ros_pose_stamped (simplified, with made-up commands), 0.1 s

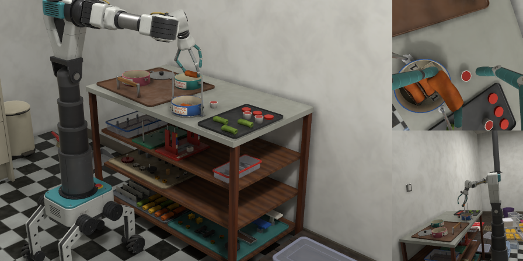R 467 -384 198, 39 1 -92, 48 -86 19, 76, tips 0 -44 200, 37 21 200, -40 24 200. Base. Camera -1514 -2126 995, 69 61 -39, 66 -75 0
pose: {position: {x: 0.4674, y: -0.3839, z: 0.1981}, orientation: {x: 0.944, y: 0.264, z: 0.194, w: 0.047}}
gripper: {position: 0.0758}
thumb: {thumb_x: 0.0000, thumb_y: -0.0445, thumb_z: 0.1997}
index: {index_x: 0.0367, index_y: 0.0208, index_z: 0.1996}
middle: {middle_x: -0.0395, middle_y: 0.0240, middle_z: 0.2000}
base: {forward: 0.0000, left: 0.0000, turn_left: 0.000}

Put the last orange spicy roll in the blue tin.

pose: {position: {x: 0.4671, y: -0.3836, z: 0.1287}, orientation: {x: 0.943, y: 0.264, z: 0.195, w: 0.047}}
gripper: {position: 0.0722}
thumb: {thumb_x: 0.0000, thumb_y: -0.0424, thumb_z: 0.1996}
index: {index_x: 0.0363, index_y: 0.0203, index_z: 0.1996}
middle: {middle_x: -0.0366, middle_y: 0.0210, middle_z: 0.1997}
base: {forward: 0.0000, left: 0.0002, turn_left: 0.000}
